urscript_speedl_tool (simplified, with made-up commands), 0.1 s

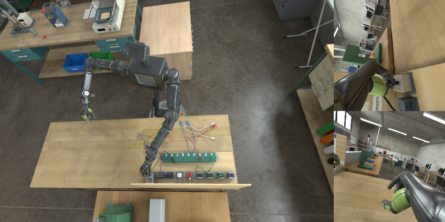R -821 1269 591, 31 79 -53, -26 -46 -85, 21, tips 15 22 125, 15 72 125, 6 44 74, -10 40 66, -21 39 59. L -348 1401 166, 22 87 -44, 88 2 48, 0, tips 13 -40 124, 24 -50 125, 6 -54 126, -10 -43 56, -22 -42 51. Base. Camera 1492, -13 89 44, 99 15 0

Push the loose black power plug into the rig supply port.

right: speedl(in_tool([0.025, -0.003, 0.019, 0.02, -0.07, 0.03]), a=5)
right: rq_move(205)
right: set_thumb([-0.001, 0.036, 0.000])
right: set_index([-0.005, -0.025, 0.000])
right: set_middle([0.000, 0.000, 0.000])
right: set_ring([0.000, 0.000, 0.000])
right: set_little([0.000, 0.000, 0.000])
left: speedl(in_tool([0.000, 0.000, 0.000, 0.00, 0.00, 0.00]), a=5)
left: rq_move(255)
left: set_thumb([0.000, 0.000, 0.000])
left: set_index([0.000, 0.000, 0.000])
left: set_middle([0.000, 0.000, 0.000])
left: set_ring([0.000, 0.000, 0.000])
left: set_little([0.000, 0.000, 0.000])
set_base([0.000, 0.000, 0.00])
